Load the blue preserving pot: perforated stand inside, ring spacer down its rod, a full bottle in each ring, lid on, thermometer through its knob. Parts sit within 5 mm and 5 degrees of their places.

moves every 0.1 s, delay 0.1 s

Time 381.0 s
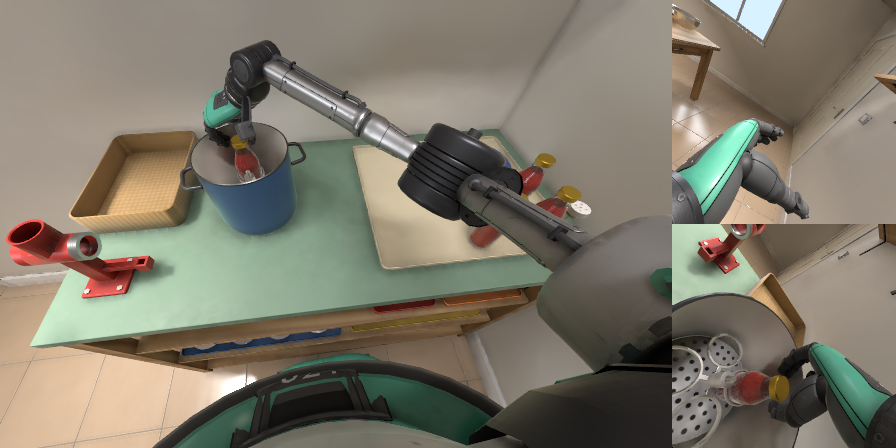C555 R442589369501592538400501500043t515518624i523575626m506576626r490541566l478539559e534553306 L336569262439532573577501564096t515512623i521394624m504394625r487393622l472396602e429588179

hold
hold
R500500500
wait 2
R500495500t500495500i500505500m500505500
R500488500t500491500i500509500m500509500
R502473500
R507462498
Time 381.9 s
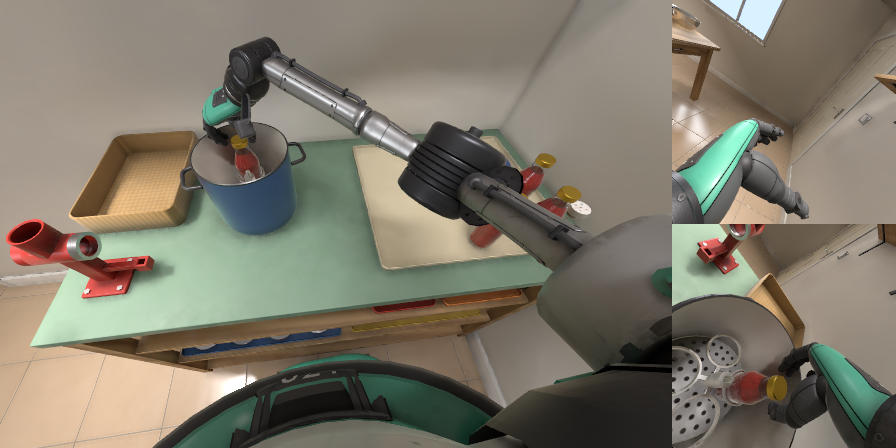C555 R442586369501592538400501500054t515512624i523582626m506581626r490541566l478539559e534551307 L336569262439532573577501564096t515512623i521394624m504394625r487393622l472396602e429588179

R514458496
R520463495e520488508
R519474496
R514486497
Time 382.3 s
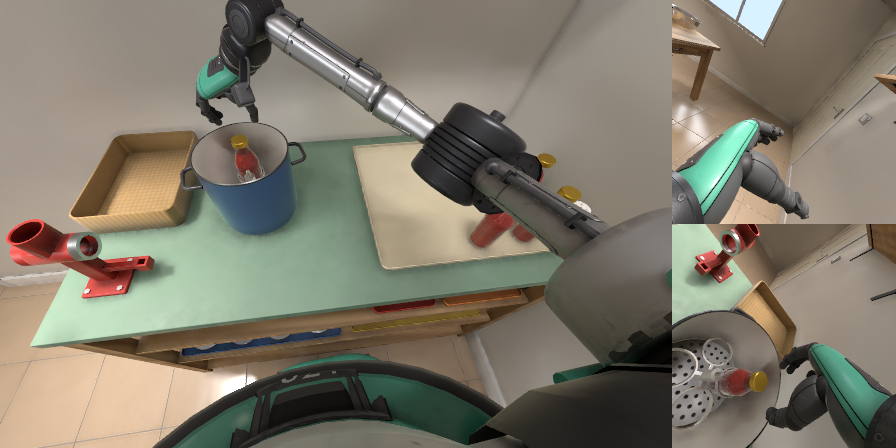C555 R448571368501592539400501500060t515509624i523584626m506585626r490541566l478539559e541547310 L336569262439532573577501564096t515512623i521394624m504394625r487393622l472396602e429588179

R506495498
hold
hold
hold
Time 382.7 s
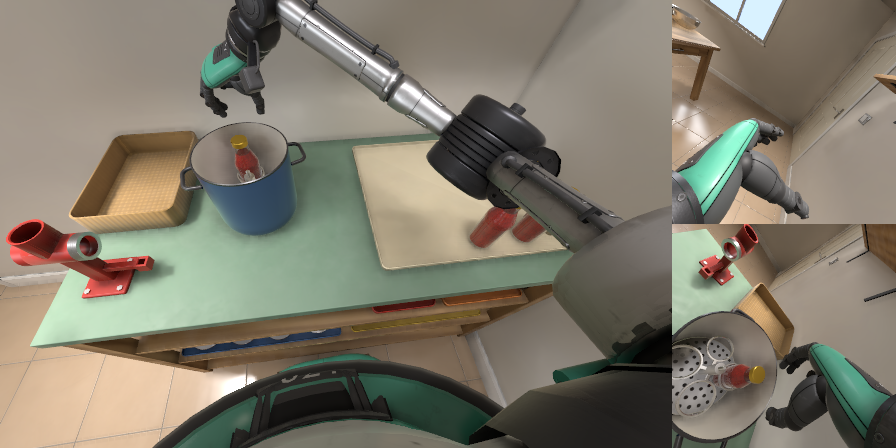C555 R450569367501592538400501500060t515509624i523584626m506585626r490541566l478539559e542547310 L336569262439532573577501564096t515512623i521394624m504394625r487393622l472396602e429588179

hold
R501500499
R502501498498500501500
R505502497496500502500
R508503495494500505500e507512498
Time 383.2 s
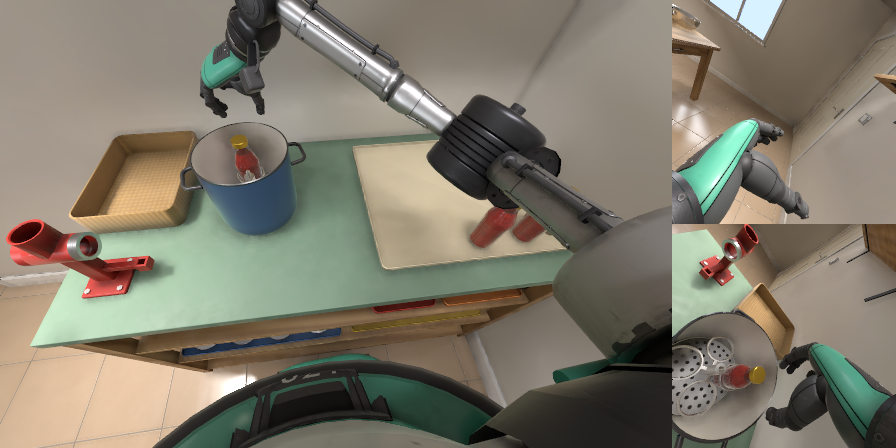C555 R450569367500593537400500500060t515509624i523584626m506585626r490541566l478539559e543548310 L336569262439532573577501564096t515512623i521394624m504394625r487393622l472396602e429588179

R512503492491501507500e511519495
R518505491489501509500e515524493
R525504491487502510500e519527491
R533504492486502512500e523530488
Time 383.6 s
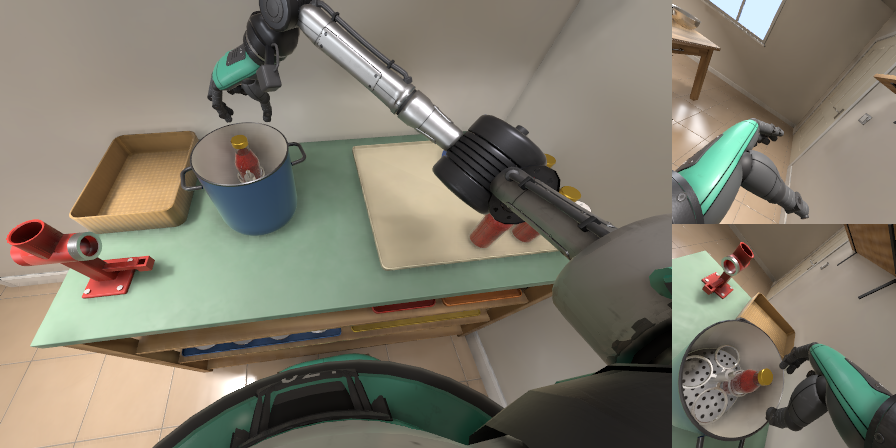C555 R456571363491596525401490501060t515509624i523584626m506585626r490541566l478539559e549557307 L336570262439532573577501564096t515512623i521394624m504394625r487393622l472396602e429588179

R540504492486503513500e526533484
R549504494486504513500e529534480
R559506494487506512500e531536475
R569507494489507512500e534535470
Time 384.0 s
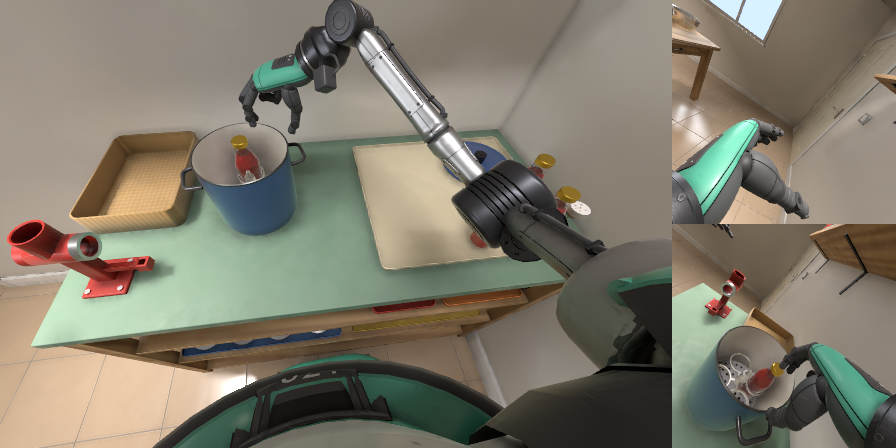C555 R472572360474596507404473510060t515509624i523584626m506585626r490541566l478539559e560570300 L336570262439532573577501564096t515512623i521394624m504394625r487393622l472396602e429588179

R577508493492508510500e537533465
R583508489494509508500e538528461
R587508484496510505500e538524458
R588507478497510502500e539518455
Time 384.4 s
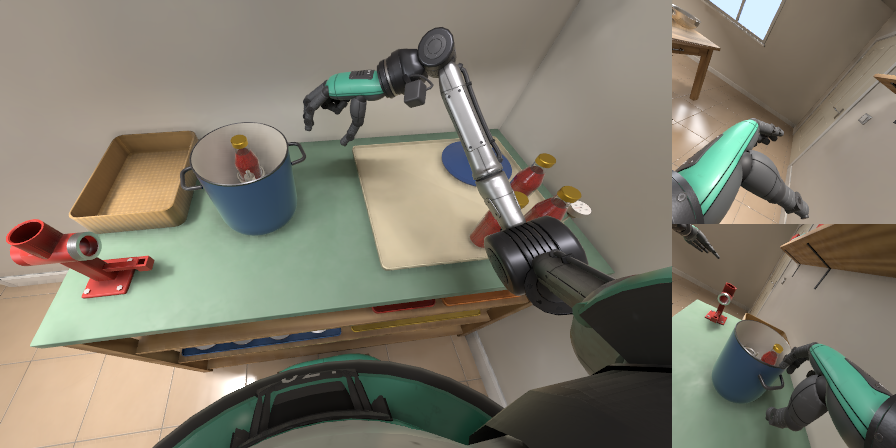C555 R503575356461592502411462524060t515509624i523584626m506585626r490541566l478539559e576582284 L336569262439532573577501564096t515512623i521394624m504394625r487393622l472396602e429588179

R587506472499510498500e539513454
R583502467500509495500e538506454
R576498463501507492500
R568495462502506489500
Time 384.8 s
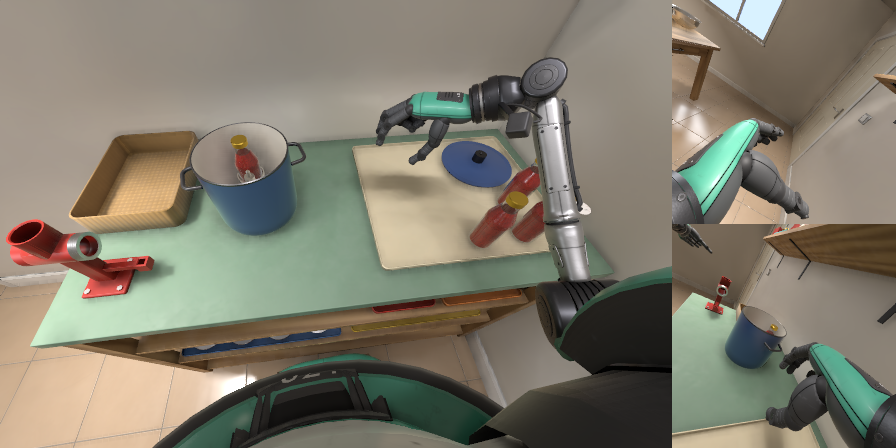C555 R537577345464593507414464537060t515509624i523584626m506585626r490541566l478539559e591586265 L336569262439532573577501564096t515512623i521394624m504394625r487393622l472396602e429588179

R561494465503506487500e531491461
R556495472505507484500e527489464
R554497480507508482500e523488467
R552498488509510480500e518489470
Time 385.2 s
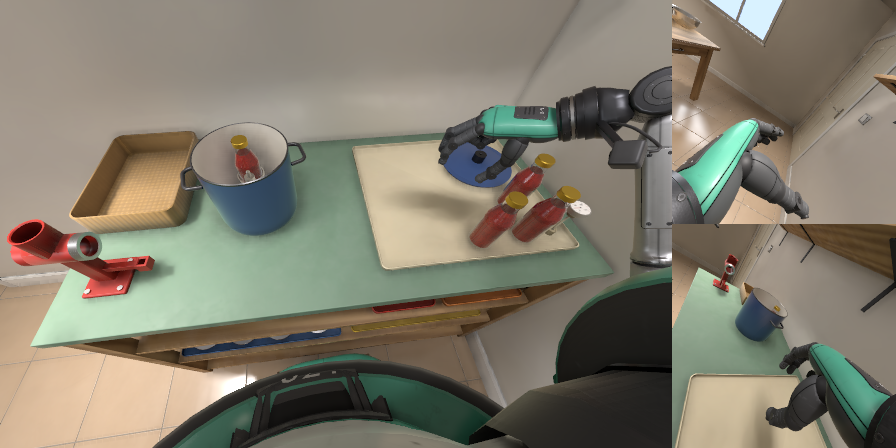C555 R562575333483597517413477543060t515509624i523584626m506585626r490541566l478539559e601583250 L336569262439532573577501564096t515512623i521394624m504394625r487393622l472396602e429588179

R550498493509510480500e514490474
R545497496509509482500e511491478
R538496497507508484500e509491482
R529495497505506487500e507493486
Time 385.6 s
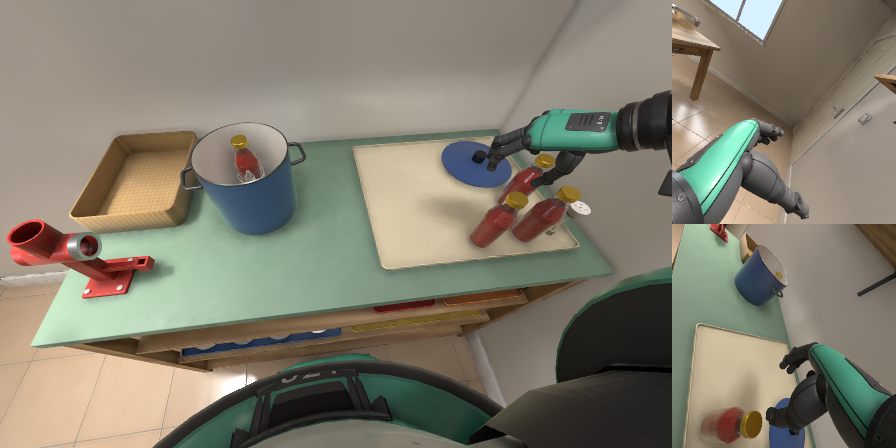C555 R583574330510595529416493553060t515509624i523584626m506585626r490541566l478539559e606579240 L336569262439532573577501564096t515512623i521394624m504394625r487393622l472396602e429588179

R520495497504504490500e505494491
R511498498
hold
R501499500500500499500
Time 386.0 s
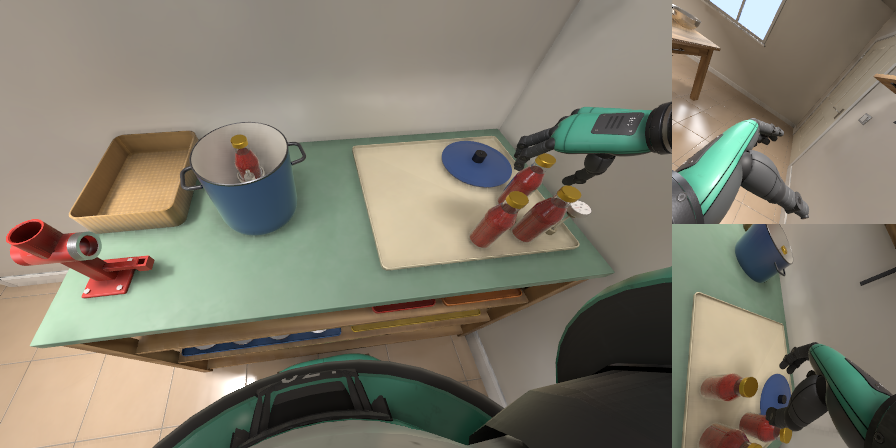C555 R590573329522592533418499557060t515509624i523584626m506585626r490541566l478539559e607578237 L336569262439532573577501564096t515512623i521394624m504394625r487393622l472396602e429588179

hold
hold
R500506500
R500513501
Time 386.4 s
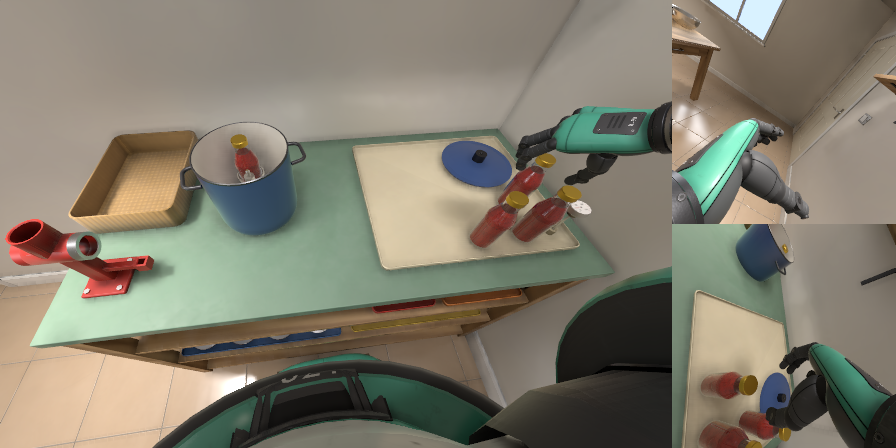C555 R590573329523592533418500557060t515509624i523584626m506585626r490541566l478539559e607578237 L336569262439532573577501564096t515512623i521394624m504394625r487393622l472396602e429588179

R501524501
R502531501
R502529500
R501520500
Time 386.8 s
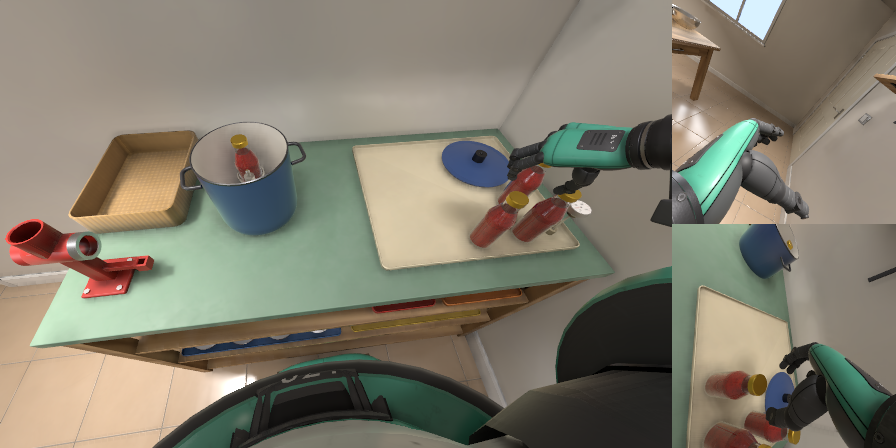C555 R591583330523592533418500557060t515509624i523584626m506585626r490541566l478539559e603581232 L336569262439532573577501564096t515512623i521394624m504394625r487393622l472396602e429588179

R500509500500500500500
hold
hold
hold
R500502500t500506500i500496500m500495500
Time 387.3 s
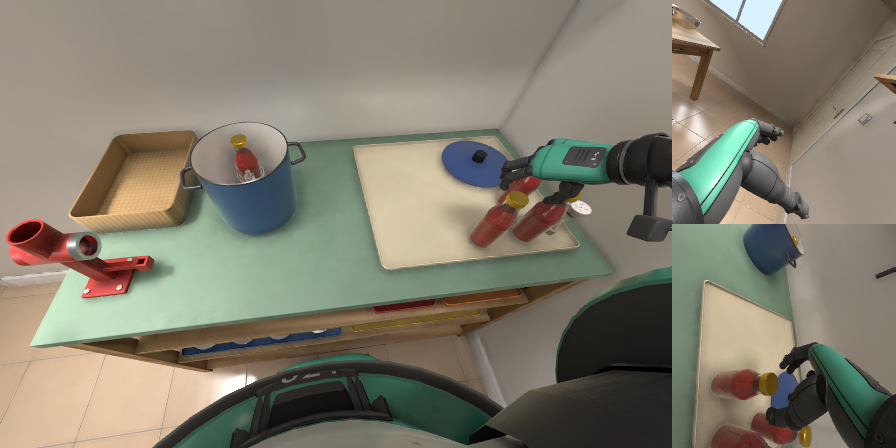C555 R591586330523592533418500557060t515509624i523584626m506585626r490541566l478539559e603582231 L336569262439532573577501564096t515512623i521394624m504394625r487393622l472396602e429588179

R500505500
R499510500t500506500i500495500m500495500
R499513500t500504500i500495500m500494500
R499512500t500504500i500495500m500494500
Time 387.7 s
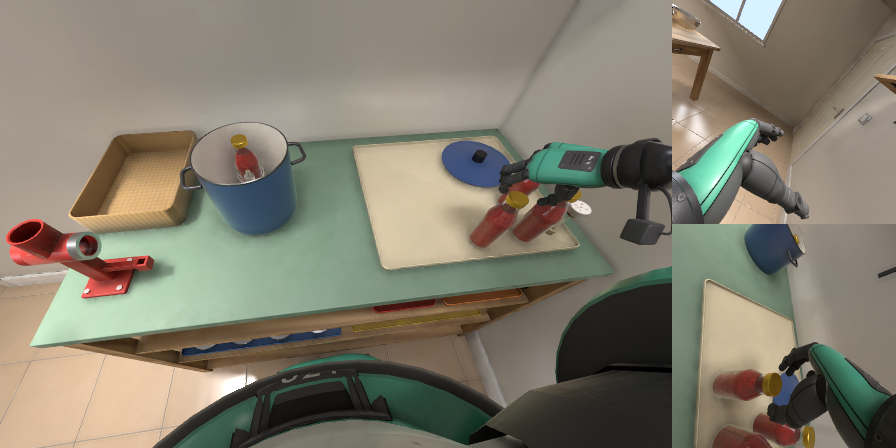C555 R591590330523592533418500557048t515516624i523579626m506578626r490541566l478539559e601583230 L336569262439532573577501564096t515512623i521394624m504394625r487393622l472396602e429588179

R499508500t500504500i500495500m500494500
Rt500504500i500495500m500494500
R500501500t500504500i500494500m500494500
Rt500504500i500494500m500494500
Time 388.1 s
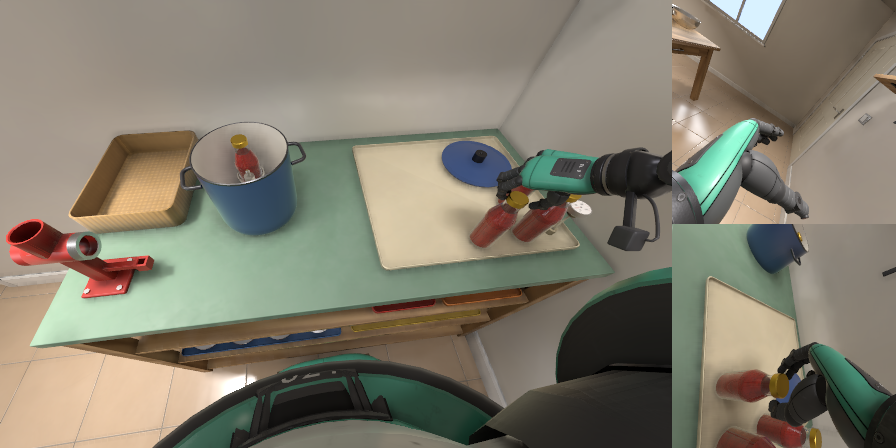C555 R590592330523592533418500557037t515520624i523572626m506571626r490541566l478539559e601583229 L336569262439532573577501564096t515512623i521394624m504394625r487393622l472396602e429588179

Rt500504500i500494500m500494500
Rt500504500i500500499m500499500
Rt500509498i500495499m500495498r500500499
Rt501519495i499490497m500491496r500500497l501500498
Rt502526492i498485496m499486494
Rr500500497l501501497
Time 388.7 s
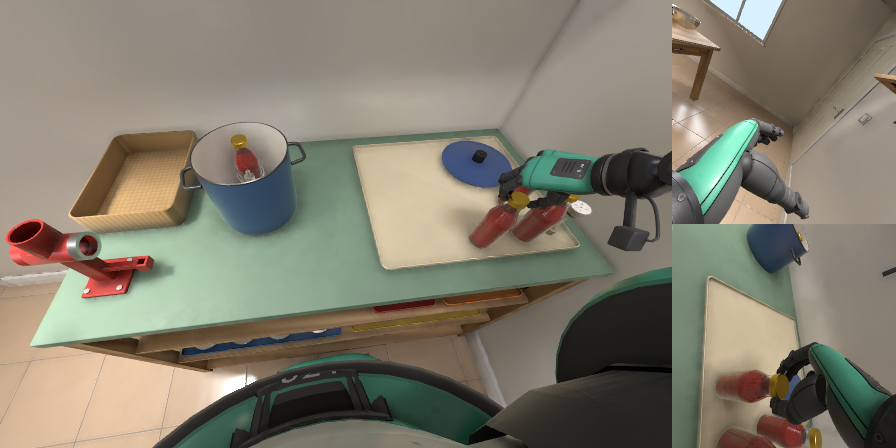C555 R591592330523592533418500557029t515524624i524569625m506567625r490541564l479539558e601583229 L336569262439532573577501564096t515512623i521394624m504394625r487393622l472396602e429588179

Rt502526492i498484496m499486495r500500497
Rl500500498
Rr500500497l500500498
hold
R500497500i498485496r500501497l500501498
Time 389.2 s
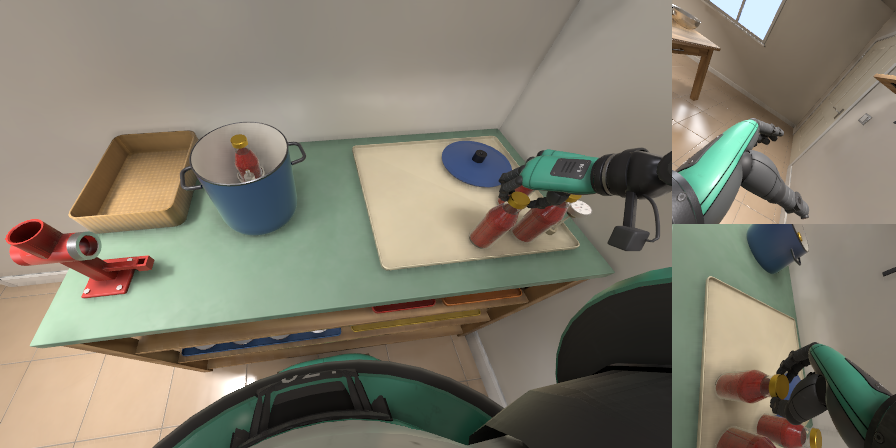C555 R591592330523592533418500557028t515524624i524569625m505566625r490541560l479540554e601583229 L336569262439532573577501564096t515512623i521394624m504394625r487393622l472396602e429588179

R499493500
R497486501500501500500r500501497l500501498
R494478502
R489470505500502500500
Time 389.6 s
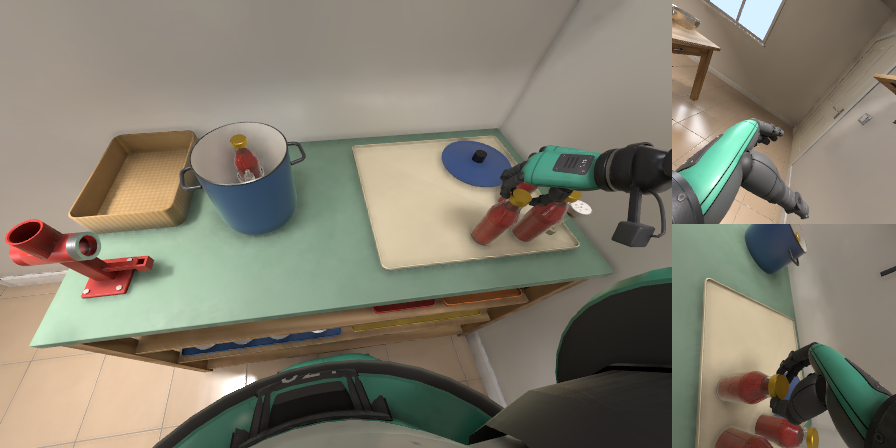C555 R589588330523592532418500558028t515524624i524569626m505566625r490542557l478541552e602582231 L336569262439532573577501564096t515512623i521394624m504394625r487393622l472396602e429588178

R482463507500502500500r500501499l500501499
R474460511500503500500
R467461514500503500500
R461464517500504500500
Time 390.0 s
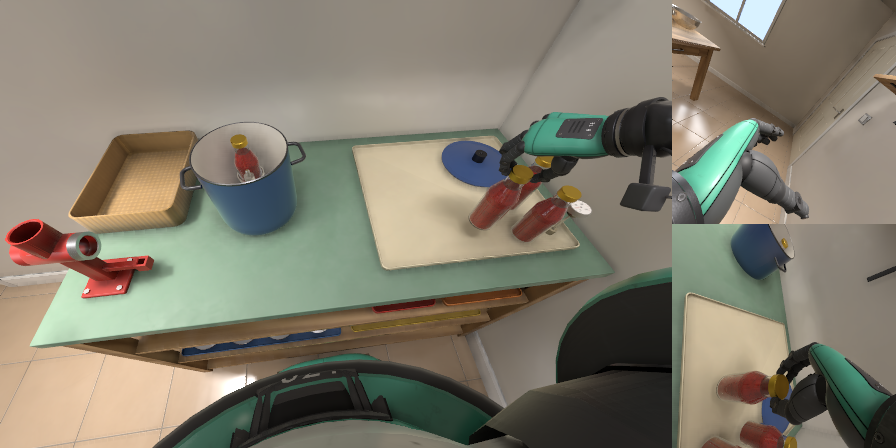C555 R580574334524592531421501561028t515524624i524569626m505566625r490542556l478542551e608576243 L336569262439532573577501564096t515512623i521394624m504394625r487393622l472396602e429588179

R456467518501504500500
R452470517501504501500
R449473516501503501500e512457544
R450477515501503501500e505459544
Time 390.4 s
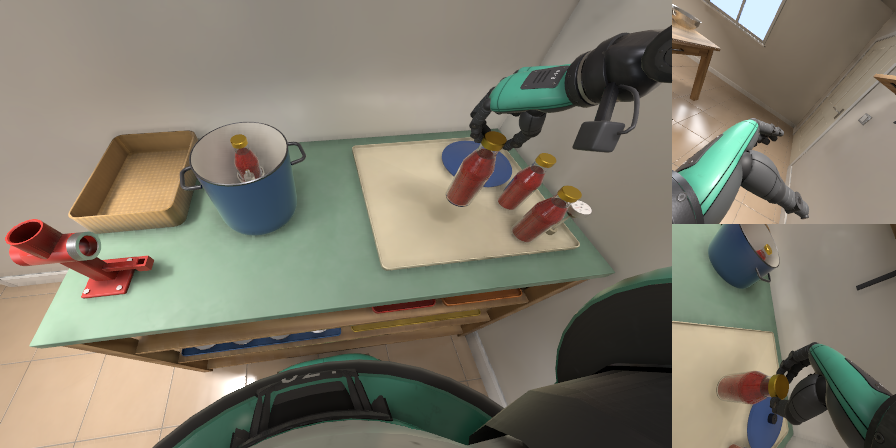C555 R561562341526592529424501565028t515524624i524569626m505566625r490543556l478542551e615561260 L336569262439532573577501564096t515512623i521394624m504394625r487393622l472396602e429588179

R455480513501504501500e489481546
R456482512500504501500e475501550
R451482512500503501500e465505554
R447481512501503501500
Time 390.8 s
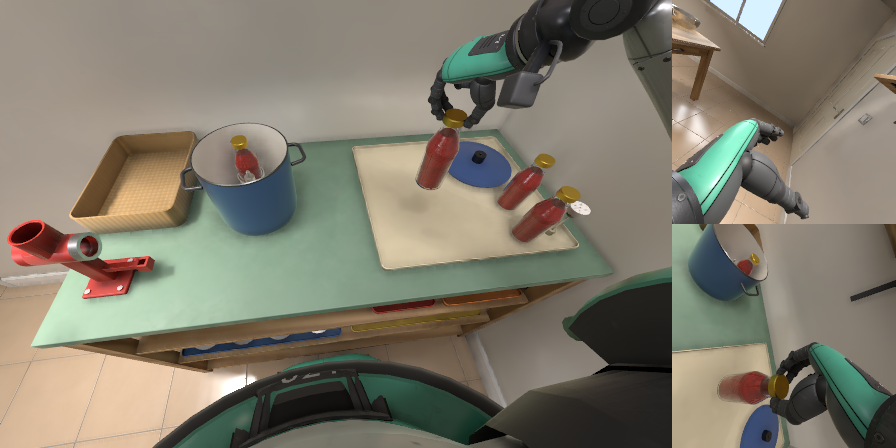C555 R543556346528592528428501569028t515524624i524569626m505566625r490543556l478542551e607557280 L336569262439532573577501564096t515512623i521394624m504394625r487393622l472396602e429588179

R444480511501503500500
R443480510501503500500
R443481510501504500500
R444483510501504501500
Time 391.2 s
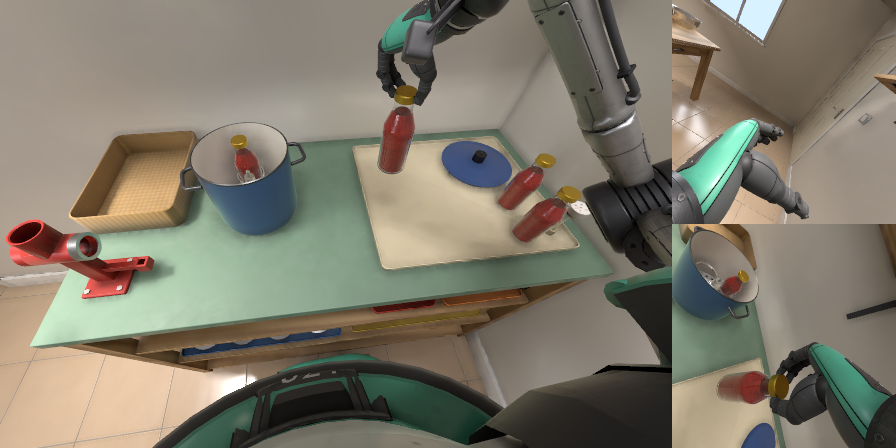C555 R521548351529592527431501573028t515524624i524569626m505566625r490543556l478542551e587555299 L336569262439532573577501564096t515512623i521394624m504394625r487393622l472396602e429588179

R444484509500504501500
R444485509500503500500
R444486510501503500500
R444488510501504500500
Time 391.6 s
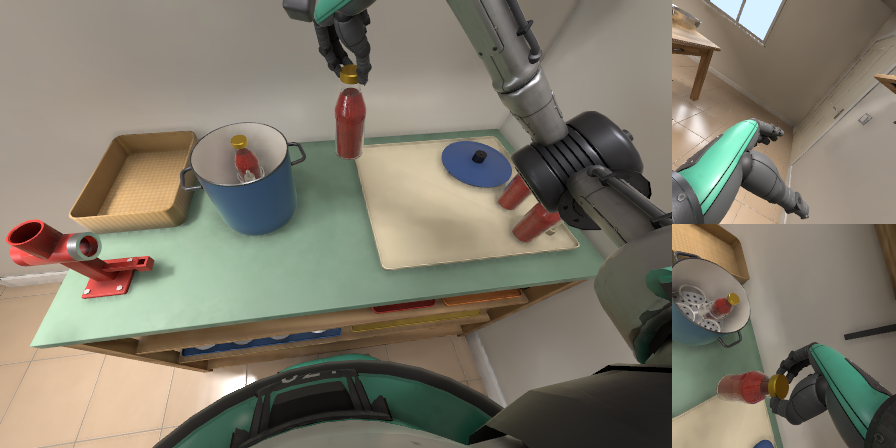C555 R499543354531592525435501576028t515524624i524569626m505566625r490543556l478542551e565548309 L336569262439532573577501564096t515512623i521394624m504394625r487393622l472396602e429588179

R444490510501504501500
R444492510501503501500e456476506
R447495510501503501500t501527491m501489495e465468504
R452496509501503501500e471463502
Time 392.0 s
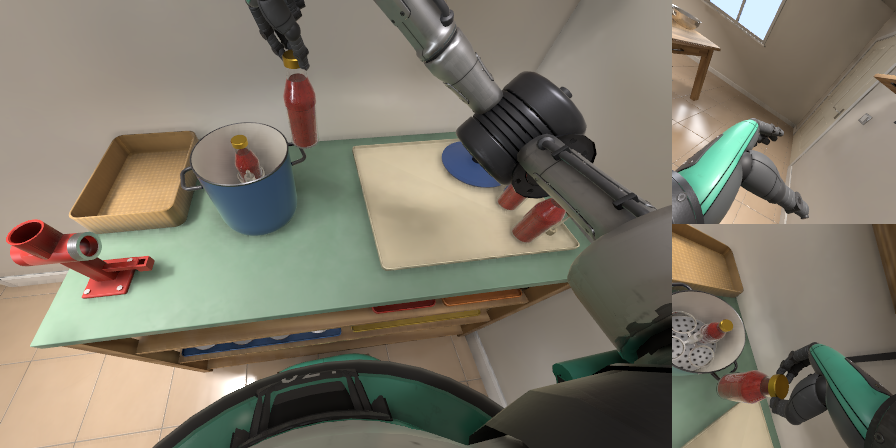C555 R476540358532592523440501580028t515524624i524569626m505566625r490543556l478542551e547538312 L336569262439532573577501564096t515512623i521394624m504394625r487393622l472396602e429588179

R461498508501503501500e476469499
R469499507e478475498
R479500505500501501500e485486497
R487500503
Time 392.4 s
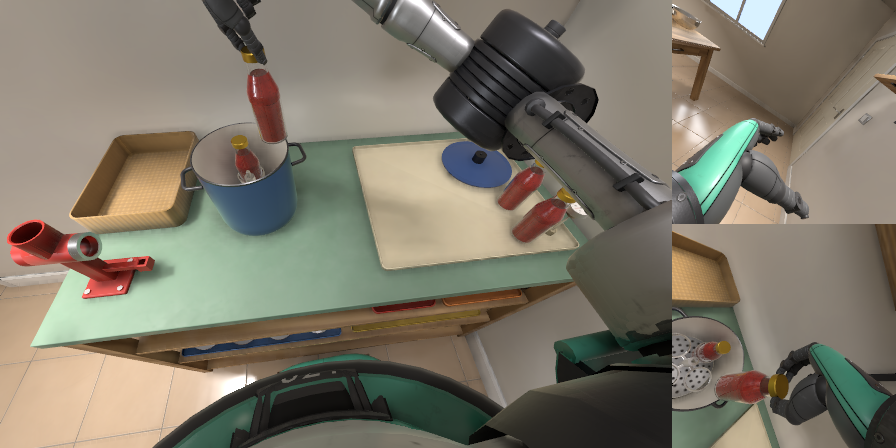C555 R463540361533592522443501582029t515524624i524569626m507566625r490543556l478542551e538528311 L336570262439532573577501564096t515512623i521394624m504394625r487393622l472396602e429588179

R494499501
hold
hold
hold
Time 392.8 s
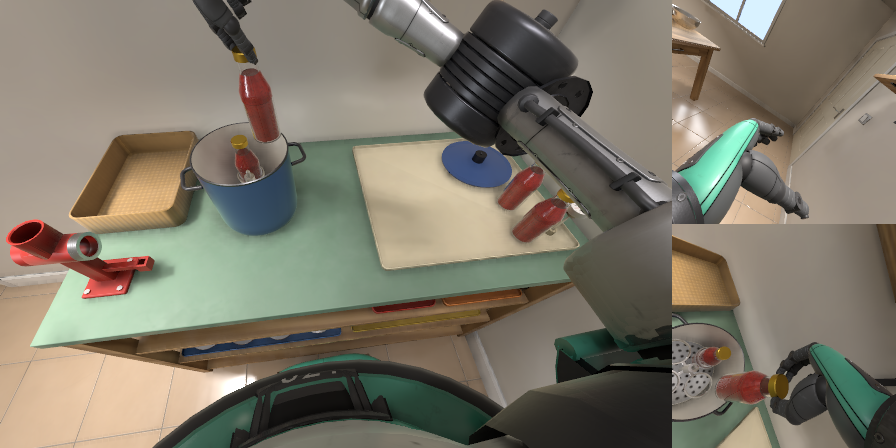C555 R461541362533592522443500582028t515524624i524569626m507566625r490543556l478542551e536528311 L336569262439532573577501564096t515512623i521394624m504394625r487393622l472396602e429588179

hold
hold
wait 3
R500501499
R500505499500500501500t503526491
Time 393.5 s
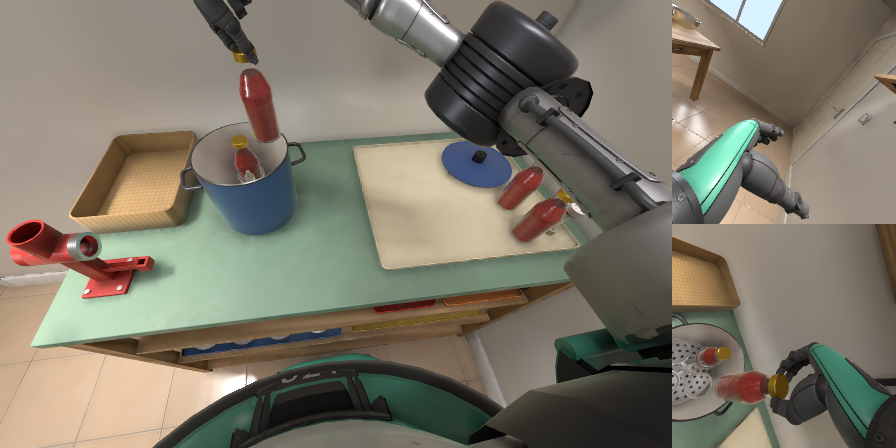C555 R461541362532592522442500582028t515524624i524569626m507566625r490543556l478542551e536528311 L336569262439532573577501564096t515512623i521394624m504394625r487393622l472396602e429588179

R500515499499500501500
R500524498499500502500
R500536498499500502500
R499543498499500502500
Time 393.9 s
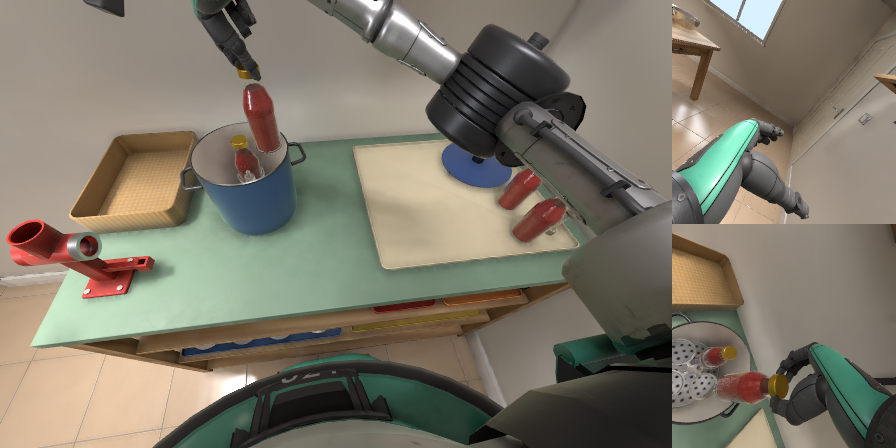C555 R461551361530593522442500582028t516524624i524569626m507566625r490543556l478542551e539534311 L336569262439532573577501564096t515512623i521394624m504394625r487393622l472396602e429588179

R500548499
R500546499e508522498
R500541499e507517498
R500534499
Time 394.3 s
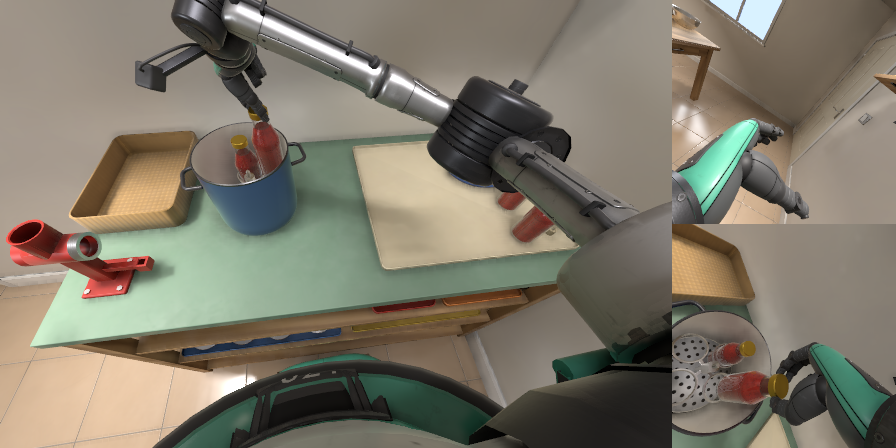C555 R461570361530593521442500582028t516524624i524569626m507566625r490543556l478542551e542543310 L336569262439532573577501564096t515512623i521394624m504394625r487393622l472396602e429588178

R500529499
R500526500
R500525501
R500525501
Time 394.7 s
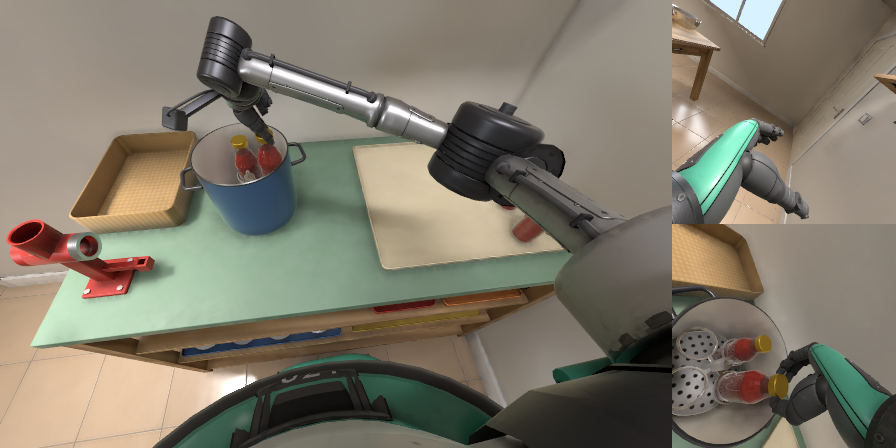C555 R461582361529593520443500582028t516524624i524569626m507566625r490543556l478542551e543549309 L336569262439532573577501564096t515512623i521394624m504394625r487393622l472396602e429588179

R500521500
R500516500
R500508500
R500503499
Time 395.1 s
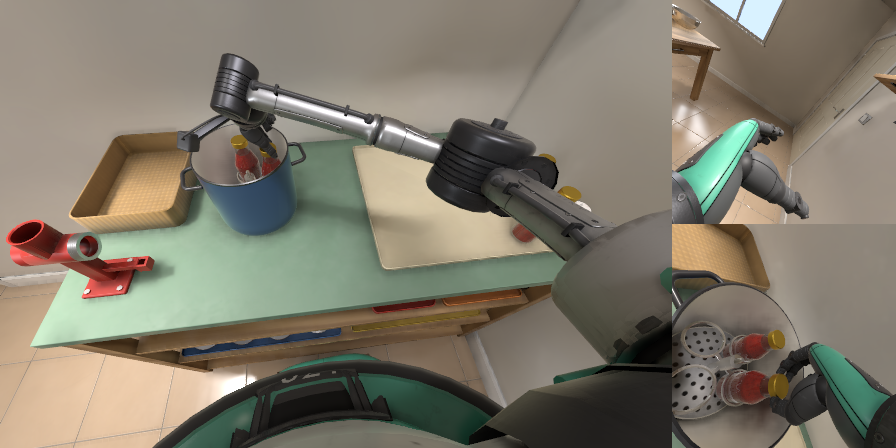C555 R461589362529593520442500582028t516524624i524569626m507566625r490543556l478542551e543552308 L336569262439532573577501564096t515512623i521394624m504394625r487393622l472396602e429588178

R500500499
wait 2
R500500500t501513497i499492498m500494498
Rt500500501i500499500m500499500
Rt500499500i500501500m500501500
Rt500499500i500502500m500502500
R501501499t500499499i500503500m500503500
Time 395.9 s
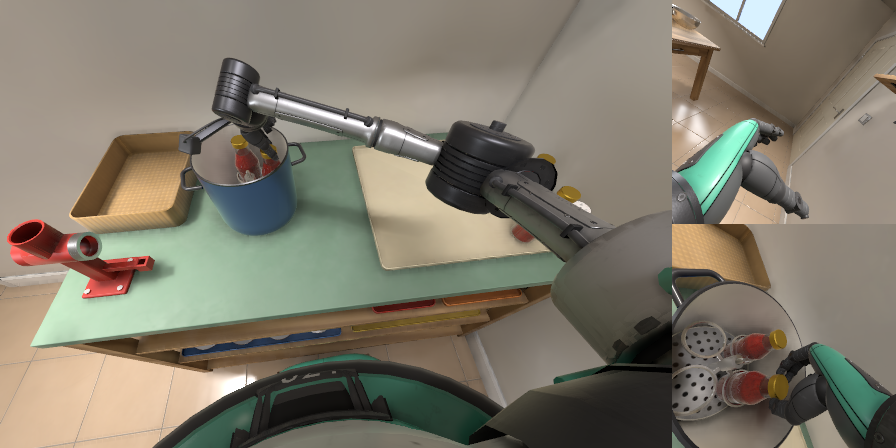C555 R461590362529593521443500582033t516521624i524570626m507568626r490543556l478542551e543552308 L336569262439532573577501564096t515512623i521394624m504394625r487393622l472396602e429588179

Rt500498500i500503500m500503500
Rt500495500i500505500m500508500r500499502l501498502
Rt500497500r500498506l500499502
Ri499502500m500504500l501498506
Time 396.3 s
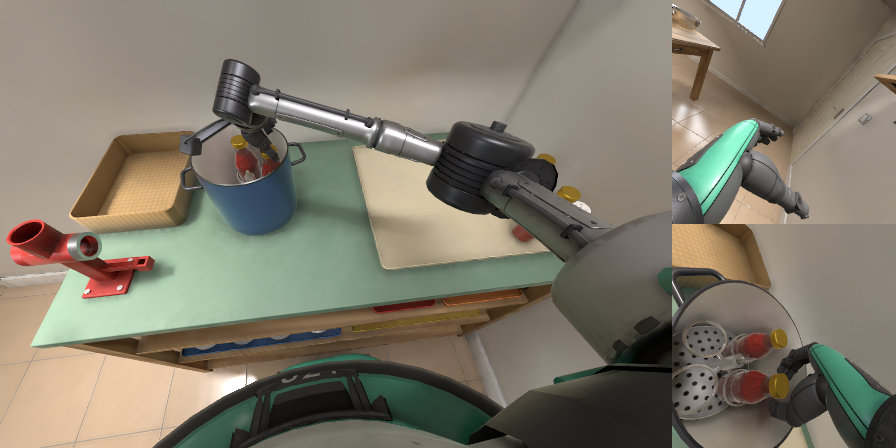C555 R461590362529593521442500582042t516518624i524575626m507575626r490541559l478541553e543553308 L336569262439532573577501564096t515512623i521394624m504394625r487393622l472396602e429588179

Rt499500500l500499504
Rr500500502
Rr500500502l500500502
hold
Rr500500502
Rr500500502l500500502
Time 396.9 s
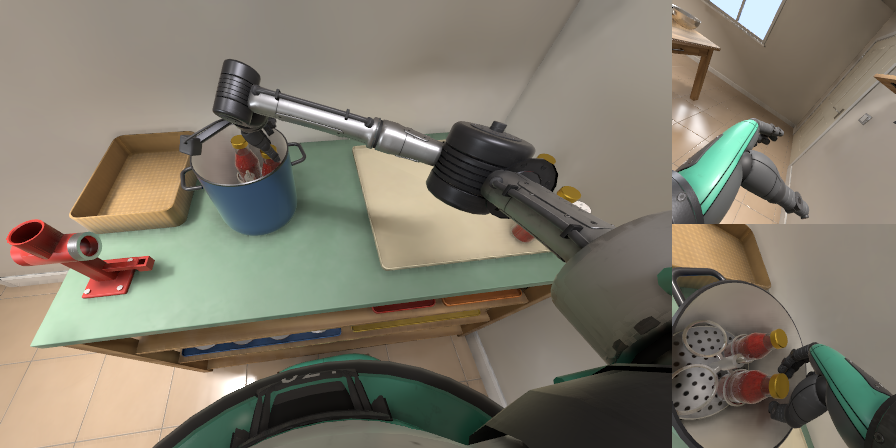C555 R461590362529593521442500582043t515518624i523576626m507576626r490540565l478539558e543553308 L336569262439532573577501564096t515512623i521394624m504394625r487393622l472396602e429588179

R500499500t500498500i500503500m500503500
R500496500t500493500i500507500m500508500
R500490500
R503479500
R507469500499499501500e507486505
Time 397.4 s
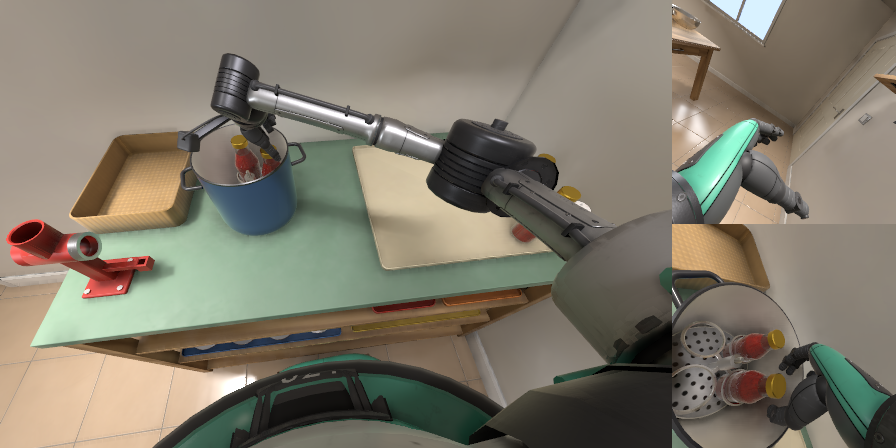C555 R461586362529593521442500582056t515511624i523582626m507583626r490540566l478539560e543551309 L336569262439532573577501564096t515512623i521394624m504394625r487393622l472396602e429588179

R517461500498499502500e517484506
R527460500497498503500e527486506
R540465500497498504500
R549473500497498504500
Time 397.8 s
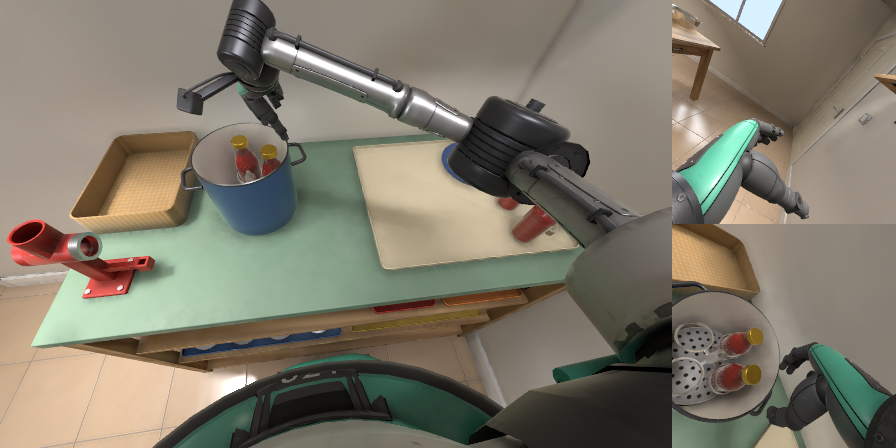C555 R471571362525595519440500580057t515511624i523583626m507584626r490540566l478539560e553546311 L336570262439532573577501564096t515512623i521394624m504394625r487393622l472396602e429588179

R556482500496498504500
R560490500496497504500
R561497500496497504500
R561500499496498504500
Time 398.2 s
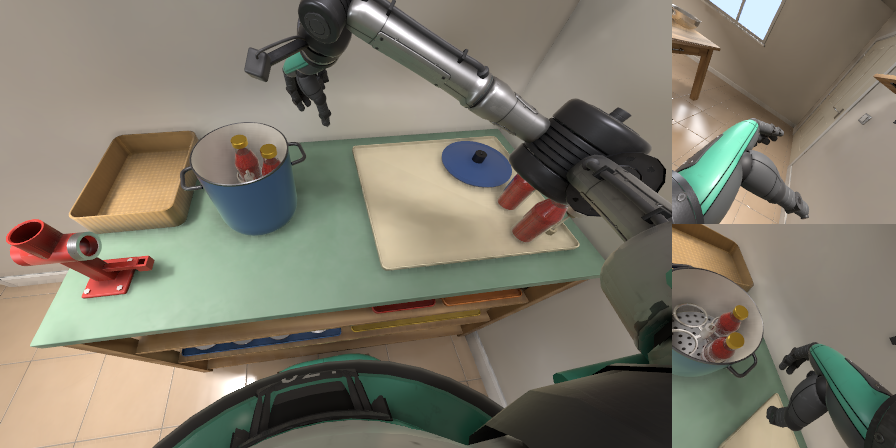C555 R494566361519597515437500578057t515511624i523583626m507584626r490540566l478539560e575548307 L336569262440532573577501564096t515512623i521394624m504394625r487393622l472396602e429588179

R561503499495498504500e553500476
R561504499495498504500
R561505500496497503500
R561505500496497504500
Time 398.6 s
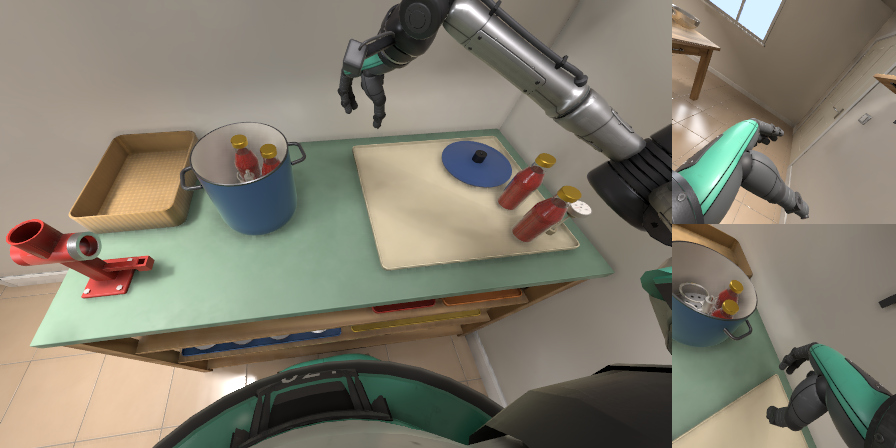C555 R518567361513599511435500576057t515511624i523583626m507584626r490540566l478539560e596548296 L336569262440532573577501564096t515512623i521394624m504394625r487393622l472396602e429588179

R561505500496498504500
R561505499496498504500
R560506499496498504500
R560506500496498504500
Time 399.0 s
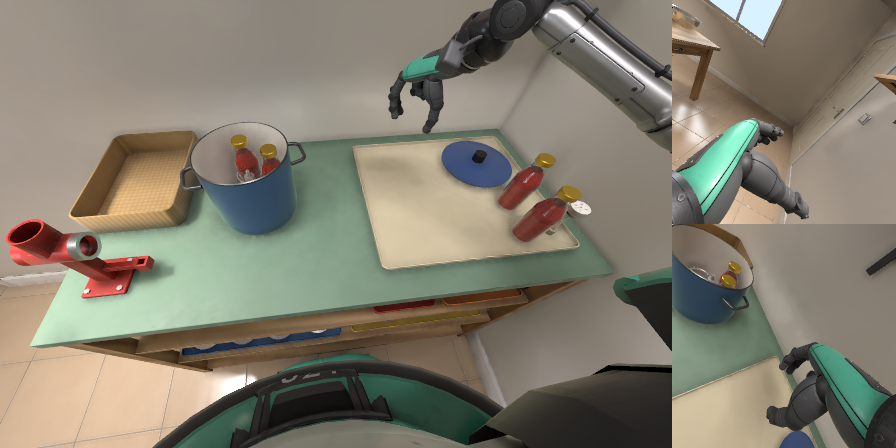C555 R542570361507600506432500573057t515511624i523583626m507584626r490540566l478539560e611544282 L336569262439532573577501564096t515512623i521394624m504394625r487393622l472396602e429588179

R560506500497498504500
R560505500497497504500
R560505499497498503500
R560506499497499502500
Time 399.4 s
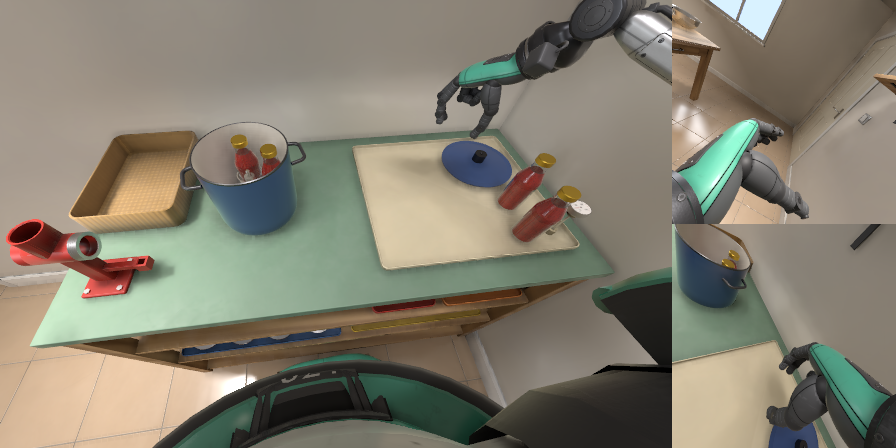C555 R565572361501600502430500571057t515511624i523583626m507584626r490540566l478539560e619537270 L336569262439532573577501564096t515512623i521394624m504394625r487393622l472396602e429588179

R560506499498499501500
R560506499
R559506499
R559507498
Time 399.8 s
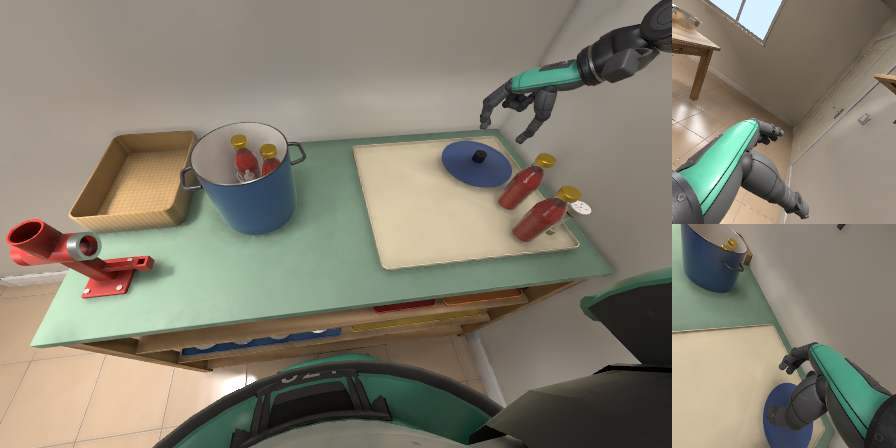C555 R589575360500600500429500570057t515511624i523583626m507584626r490540566l478539560e622532263 L336569262439532573577501564096t515512623i521394624m504394625r487393622l472396602e429588179

R559507498
R557506498
R550505499
R540505499
